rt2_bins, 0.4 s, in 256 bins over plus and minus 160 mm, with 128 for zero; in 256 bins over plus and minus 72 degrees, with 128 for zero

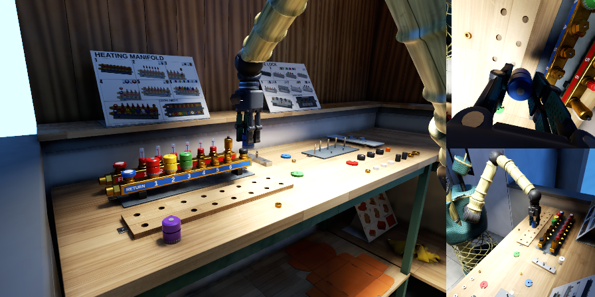R 523 -554 1047, -1 0 -100, 62 -79 -1, 37. Base. Camera 555 281 1218, 6 -97 -25, -100 -6 0

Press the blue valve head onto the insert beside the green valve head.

0 204 130 122 128 128 128 253 128 128 128
